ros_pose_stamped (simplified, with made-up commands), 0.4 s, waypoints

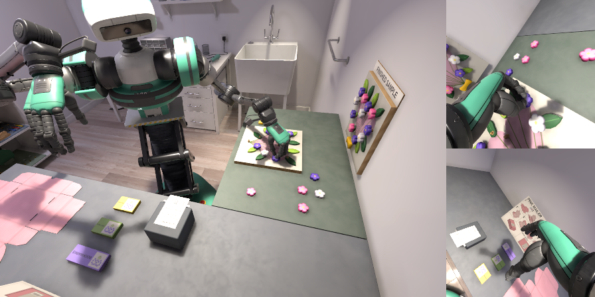R 487 -97 390, 0 0 -100, 100 0 0, 96, tips 15 -12 123, 21 106 124, 4 106 125, -13 107 122, -28 104 102. L 352 507 57, 0 -1 -100, -85 -53 1, 0, tips 15 -40 123, 23 -55 125, 6 -55 124, -10 -40 65, -21 -39 59. Base. Camera 961 198 667, -75 10 -65, 19 98 -7
right_pose: {position: {x: 0.4872, y: -0.0965, z: 0.3902}, orientation: {x: -0.707, y: -0.707, z: 0.001, w: 0.000}}
right_gripper: {position: 0.0960}
right_thumb: {thumb_x: 0.0149, thumb_y: -0.0120, thumb_z: 0.1231}
right_index: {index_x: 0.0211, index_y: 0.1056, index_z: 0.1242}
right_middle: {middle_x: 0.0039, middle_y: 0.1063, middle_z: 0.1253}
right_ring: {ring_x: -0.0125, ring_y: 0.1067, ring_z: 0.1216}
right_little: {little_x: -0.0281, little_y: 0.1044, little_z: 0.1022}
left_pose: {position: {x: 0.3518, y: 0.5070, z: 0.0570}, orientation: {x: 0.875, y: -0.485, z: 0.002, w: 0.006}}
left_gripper: {position: 0.0004}
left_thumb: {thumb_x: 0.0155, thumb_y: -0.0395, thumb_z: 0.1229}
left_index: {index_x: 0.0231, index_y: -0.0546, index_z: 0.1247}
left_middle: {middle_x: 0.0064, middle_y: -0.0551, middle_z: 0.1240}
left_ring: {ring_x: -0.0097, ring_y: -0.0401, ring_z: 0.0647}
left_little: {little_x: -0.0214, little_y: -0.0391, little_z: 0.0585}
base: {forward: 0.0000, left: 0.0000, turn_left: 0.000}

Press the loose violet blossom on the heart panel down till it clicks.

right_pose: {position: {x: 0.4874, y: -0.0960, z: 0.3907}, orientation: {x: -0.707, y: -0.707, z: 0.000, w: 0.000}}
left_pose: {position: {x: 0.3510, y: 0.5068, z: 0.0414}, orientation: {x: 0.875, y: -0.485, z: 0.002, w: 0.006}}
left_gripper: {position: 0.0057}
left_thumb: {thumb_x: 0.0146, thumb_y: -0.0362, thumb_z: 0.1236}
left_index: {index_x: 0.0236, index_y: -0.0574, index_z: 0.1252}
left_middle: {middle_x: 0.0064, middle_y: -0.0571, middle_z: 0.1248}
left_ring: {ring_x: -0.0097, ring_y: -0.0404, ring_z: 0.0665}
left_little: {little_x: -0.0210, little_y: -0.0388, little_z: 0.0602}
base: {forward: 0.0000, left: -0.0001, turn_left: -0.001}
